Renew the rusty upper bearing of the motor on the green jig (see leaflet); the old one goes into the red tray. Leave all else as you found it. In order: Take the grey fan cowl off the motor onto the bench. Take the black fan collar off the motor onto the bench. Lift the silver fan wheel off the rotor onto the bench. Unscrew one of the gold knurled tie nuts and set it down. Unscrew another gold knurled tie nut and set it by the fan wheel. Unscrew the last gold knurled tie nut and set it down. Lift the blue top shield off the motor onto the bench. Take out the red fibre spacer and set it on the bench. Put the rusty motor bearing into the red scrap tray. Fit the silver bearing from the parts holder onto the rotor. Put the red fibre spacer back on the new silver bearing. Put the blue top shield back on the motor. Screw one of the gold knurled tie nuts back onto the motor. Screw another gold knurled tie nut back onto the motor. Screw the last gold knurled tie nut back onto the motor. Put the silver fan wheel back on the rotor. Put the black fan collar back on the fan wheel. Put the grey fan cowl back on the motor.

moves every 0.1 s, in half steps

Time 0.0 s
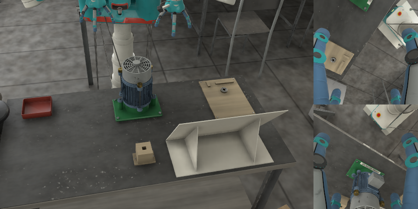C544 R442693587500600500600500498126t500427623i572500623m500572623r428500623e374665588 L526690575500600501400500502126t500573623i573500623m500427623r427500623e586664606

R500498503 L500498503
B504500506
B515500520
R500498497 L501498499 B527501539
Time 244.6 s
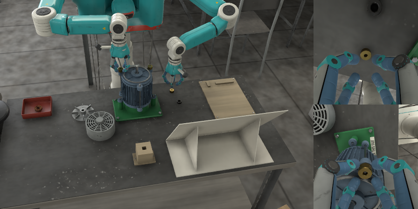C544 R469726544500600500560500580030t500478623i521500623m500522624r478500623e397674549 L531767569500600500480500402031t500522623i522500623m500477623r478500623e591693605

R500496503499390499500
R500496503499390499500
R499498501500388500500e497492500
R499500501500388500500
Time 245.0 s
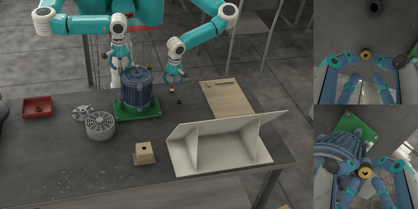C544 R469726544500600500482500598030t500478623i521500623m500522624r478500623e397674549 L531767569500600500480500402031t500522623i522500623m500477623r478500623e591693605

R500500503500396500500t500504500i496500500m500495500r504500500
R500500503500434500500t500505500i495500500m500494500r505500500
R499500501500474500500t500505500m500494500
R499500501500494500500t500505500i495500500m500494499r505500500
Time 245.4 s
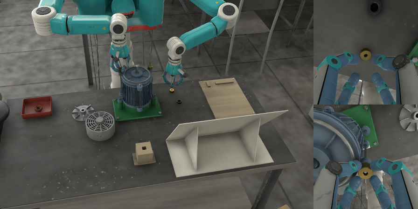C544 R469726544500600500436500577022t500482623i518500623m500517624r482500623e397674549 L531767569500600500480500402031t500522623i522500623m500477623r478500623e591693605

Rt500500499i495500500m500494499r505500500
Rt500499500i497500500m500496500r505500500
Rt500505498i495500498m500494498r505500498
R500500503500508500500t500513495i485500492m500485492r514500492
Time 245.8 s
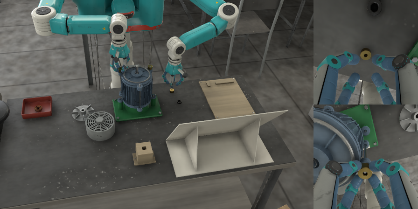C544 R469726544500600500436500577019t500482623i516500624m500515624r484500624e397674549 L531767569500600500480500402031t500522623i522500623m500477623r478500623e591693605

R501500501500546500500t500519490i477500485m500477485r523500485
R500498503500588500500t500520489i475500484m500475483r524500484
R499498501500608500500t500519489
R499498501500612500500e497498500
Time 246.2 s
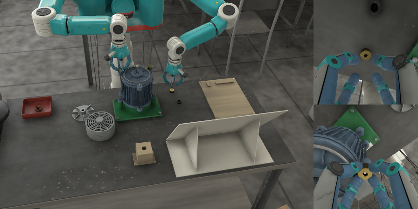C544 R469726544500600500484500599016t500484623i515500623m500513623r485500623e397675549 L531767569500600500480500402031t500522623i522500623m500477623r478500623e591693605

R499498501499612501500
R499498501499612501500
R499498501500612500500
R499498501500612500500
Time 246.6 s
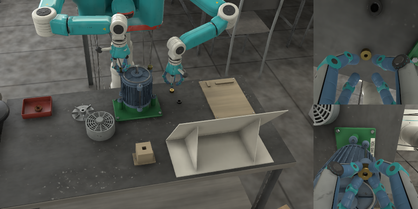C544 R470726544500600500562500578016t500484623i515500623m500513623r485500623e397675549 L531767569500600500480500402031t500522623i522500623m500477623r478500623e591693605

R497498503500612500500e500502500
R497498503500614500500
R497496503500614500500
R497496503500612500500
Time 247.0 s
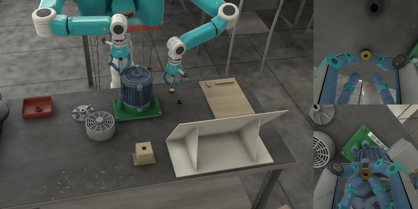C544 R470726544500600500600500506016t500485623i515500623m500514623r485500623e397675549 L531767569500600500480500402031t500522623i522500623m500477623r478500623e591693605

R497498503500612500500e497500500
R497498503500612500500
R499496504500612500500
R499496504500612500500
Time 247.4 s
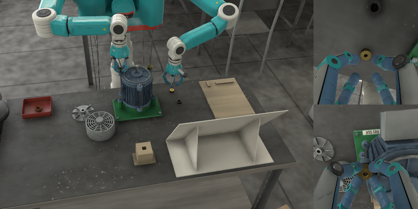C544 R470726544500600500572500430016t500485623i515500623m500514623r485500622e397676549 L531767569500600500480500402031t500522623i522500623m500477623r478500623e591693605

R499498504500612500500e497504500
R499498504500612500500
R499496504500612500500
R499496504500604500500t500514493i481499490m500480489r518499490
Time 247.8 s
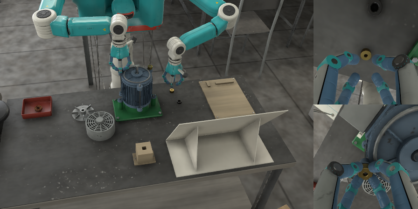C544 R469726544500600500496500400016t500485623i515500623m500514623r485500622e397677549 L531767569500600500480500402031t500522623i522500623m500477623r478500623e591693605

R499496504500566500500t500505498i493500497m500493497r506500497e500500500
R500494506500516500500t500499500i501500500m500501500r499500500
R500494506500456500500t500498500i502500500m500502500r498500500
R499494504501410499500t500497500i503500500m500503500r497500500
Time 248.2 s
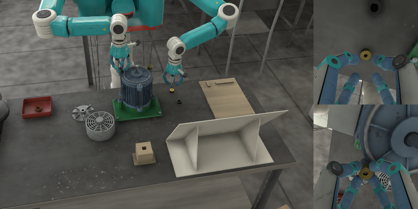C544 R469726544500600500481500402020t500483623i517500623m500516624r484500623e397677549 L531767569500600500480500402031t500522623i522500623m500477623r478500623e591693605

R500494503501392499500t500496499i504500499m500503499r496500499
R500494503500388500500t500496500i504500499m500505499r496500500
R501496501500388500500i503500500m500505499r496500500e500492500
R501496501500388500500m500503500
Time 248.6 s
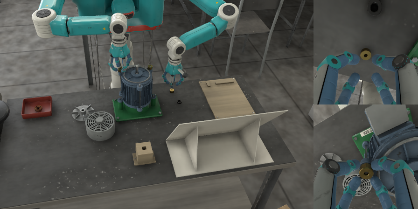C544 R469726544500600500559500419029t500479623i521500623m500521623r480500623e397676549 L531767569500600500480500402031t500522623i522500623m500477623r478500623e591693605

R499496501500388500500
R499498501500388500500
R499498501500390500500
R501498501500390500500
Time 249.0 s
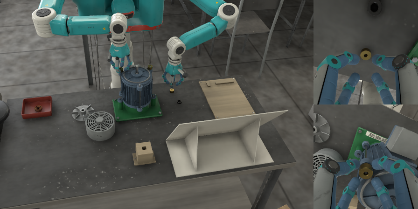C544 R469726544500600500599500489030t500479623i522500623m500522623r478500623e397675549 L531767569500600500480500402031t500522623i522500623m500477623r478500623e591693605

R500498503500388500500
R500496503500388500500e497494500
R499496501500388500500
R500496500500388500500
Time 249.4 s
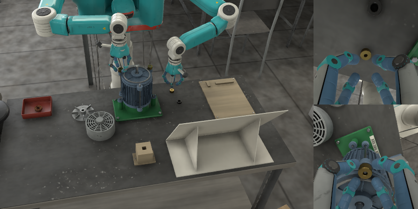C544 R469726544500600500575500566030t500479623i522500623m500522623r478500623e397674549 L531767569500600500480500402031t500522623i522500623m500477623r478500623e591692605

R501498501500388500500
R501498501501388499500
R500496503501388499500
R499496501499390499500e499490499
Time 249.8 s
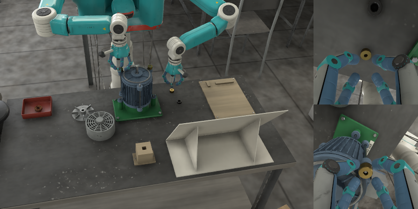C544 R470726544500600501502499600030t500479623i522500623m500522623r478500623e397675549 L531767569500600500480500402031t500522623i522500623m500477623r478500623e591693605

R499498501499390499500
R499500501500396500500t500504500i496500500m500496500r503500500
R499500501500432500500t500505500i495500500m500495500r504500500
R500502503500474500500t500505500i495500500m500495500
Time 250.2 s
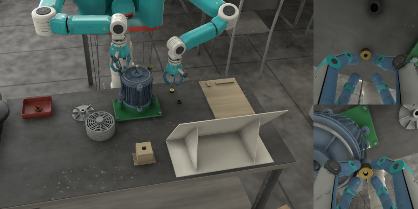C544 R469726544500600500438500578025t500481623i519500623m500520623r480500623e397674549 L531767569500600500480500402031t500522623i522500623m500477623r478500623e591693605

R500500503500494500500t500505500i495500500m500495500r504500500
Rt500499500i495500500m500495500r504500500
Rt500499500i499500500m500495500r504500501
Rm500499499r504500500
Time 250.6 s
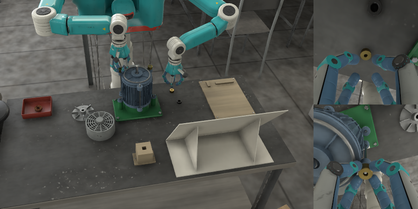C544 R469726544500600500436500577020t500483623i516500624m500516624r483500623e397674549 L531767569500600500480500402031t500522623i522500623m500477623r478500623e591693605

Rt500508497i490500495m500491495r508500496
Rt500515493i480500489m500483490r516500490
Rt500516492i478500488m500481489r518500489
R501498501500508500500t500514494i481500490m500482491r516500491
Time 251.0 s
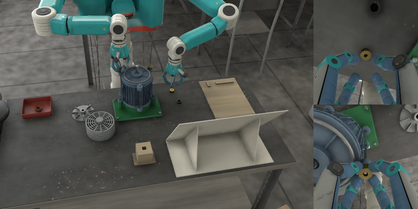C544 R469726544500600500436500577017t500484623i515500623m500514623r485500622e397674549 L531767569500600500480500402031t500522623i522500623m500477623r478500623e591693605

R501498501500546500500t500513493m500483491
R500498503500588500500
R500498503500608500500t500515492i479500488m500480489r518500489
R500498503500612500500t500513493i481499490m500483491r516499491
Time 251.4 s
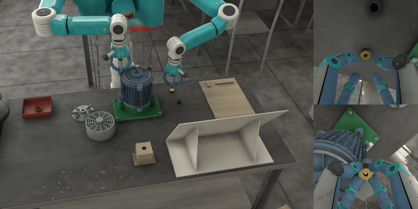C544 R470726544500600500495500600016t500485623i515500623m500514623r485500622e397675549 L531767569500600500480500402031t500522623i522500623m500477623r478500623e591693605

R500498503500612500500e503498500
R499498501500612500500i482499490r516499491
R499498501500614500500t500514493i481499489m500482490r517499490
R499498501500614500500t500513493i482499490m500483491r516499491
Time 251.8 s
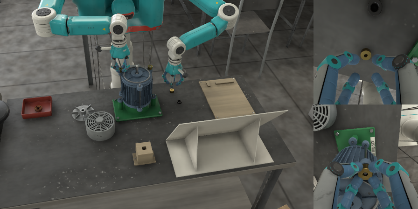C544 R470726544500600500571500571017t500485623i515500623m500514623r485500622e397675549 L531767569500600500480500402031t500522623i522500623m500477623r478500623e591693605

R499498501500612500500i482499490r516499491
R499498501500612500500i482499490r517499491
R499498501501612501500t500515492i480499488m500480489r519499489e503496500
R499498501501612501500t500516491i477499487m500478487r521499487
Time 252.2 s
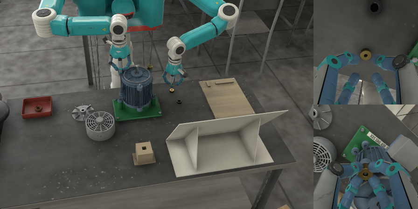C544 R470726544500600501600500496016t500485623i515500623m500515623r485500622e397675549 L531767569500600500480500402031t500522623i522500623m500477623r478500623e591693605

R500498503499612501500t500518490i475499485m500476485r523499485
R500498503499612501500t500515492i479499488m500479488r520499488
R500496503500612500500t500517490i476499485m500477486r522499486
R500496503500614500500t500518490i475499484m500476485r523499485
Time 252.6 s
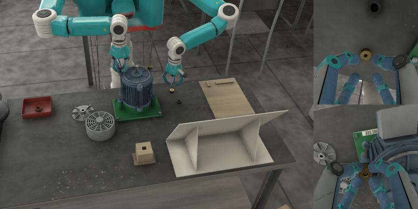C544 R470727544500600500564501423016t500485623i514500623m500514623r485500622e398676549 L531767569500600500480500402031t500522623i522500623m500477623r478500623e591693605

R499498504499614499500t500515492i479499488m500479488r520499488
R499498504499612499500t500512494i482499491m500483491r516499491
R500496503500612500500t500513493i481499490m500481490r518499490e500500500
R500496503501604501500t500511495i484499492m500485492r515499492
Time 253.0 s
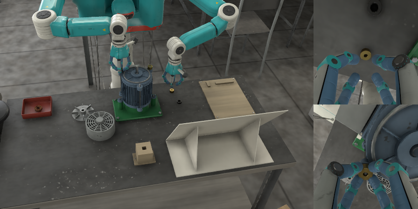C544 R470727544500600500487500401016t500485623i515500623m500515623r485500622e397677549 L531767569500600500480500402031t500522623i522500623m500477623r478500623e591693605

R500496503500566500500t500504499i494500498m500494498r505500498
R500494503500516500500t500499500i501500500m500501500r499500500
R500494503500456500500t500498500i502500500m500502500r498500500
R500494503500412500500t500497499i503500499m500503499r497500499
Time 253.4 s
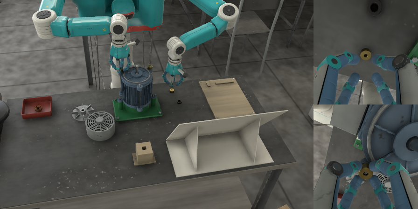C544 R470726544500600500491500400021t500483623i517500624m500517624r483500623e397677549 L531767569500600500480500402031t500522623i522500623m500477623r478500623e591693605

R500494503500392500500t500496499i504500499m500504499r496500499
R499494501500390500500t500496500i505500500m500505500r495500500
R499496501500388500500r497500501e497492500
R499498501500388500500
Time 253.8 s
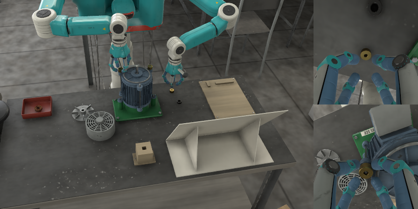C544 R469726544500600500567500426029t500479623i521500623m500522623r479500623e397676549 L531767569500600500480500402031t500522623i522500623m500477623r478500623e591693605

R500498503500388500500t500499500m500501500
R500498503500388500500
R500496500500388500500
R500496500500390500500
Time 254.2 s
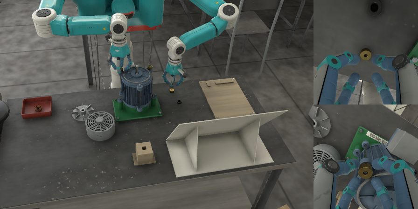C544 R470726544500600500600500499031t500478623i522500623m500522623r479500623e397676549 L531767569500600500480500402031t500522623i522500623m500477623r478500623e591693605

R499498501500390500500
R500498503500388500500e497494500
R500498503500388500500
R500496503500388500500
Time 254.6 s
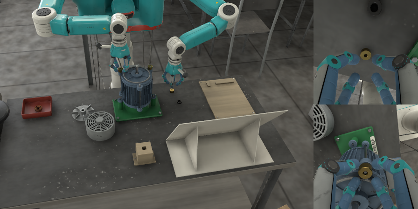C544 R470726544500600500568500573031t500478623i522500623m500522623r479500623e397675549 L531767569500600500480500402031t500522623i522500623m500477623r478500623e591693605

R499496501500388500500
R500496500500388500500
R501498501501388499500
R500498503501388499500
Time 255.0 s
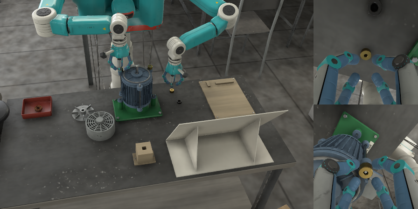C544 R470726544500600501492499600031t500478623i522500623m500522623r479500623e398675549 L531767569500600500480500402031t500522623i522500623m500477623r478500623e591693605

R500498503500390500500e497496500
R499498501499396499500t500504500i496500500m500496500r504500500
R499500501499432499500t500505500i495500500m500495500r505500500
R499502501500474500500i495500500r505500500
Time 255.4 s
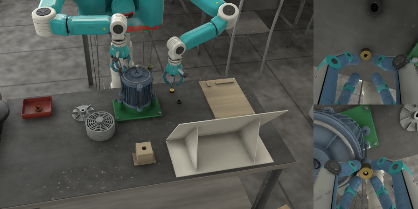C544 R469726544500600500436500577024t500482623i519500623m500519623r482500623e397674549 L531767569500600500480500402031t500522623i522500623m500477623r478500623e591693605

R499502501t500505500i494500500m500495500r505500500
Rt500505500i494500500m500495500r505500500
Rt500499500i494500500m500495500r501500500
Rt500503498i494500497m500495497r505500497
Rt500510495i484500491m500486492r515500492
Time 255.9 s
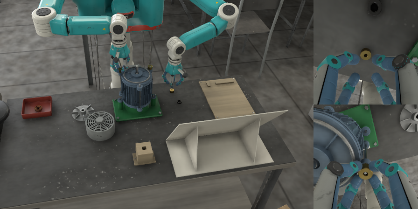C544 R469726544500600500436500577019t500483623i516500625m500516624r484500624e397675549 L531767569500600500480500402031t500522623i522500623m500477623r478500623e591693605

R500500503500508500500t500517491i476500485m500478486r524500486 L499500501
R500498503500544500500t500518490i474500483m500476485r526500484 L499514501
R500496503500582500500 L499530501499500499500
R500496503500602500500e500498500 L500540500
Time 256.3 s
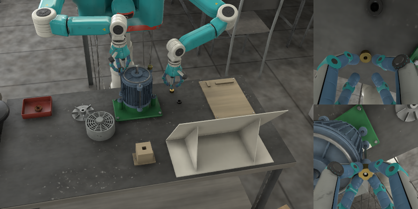C544 R469727544500600500463500593016t500485623i515500623m500514622r485500623e397675549 L531771569500600500480500402031t500522623i522500623m500477623r478500623e590695605

R500496503500602500500 L500540500
R500496503500578500500 L500528503
R500496503500552500500 L500512503
R500496503500538500500 L499504501
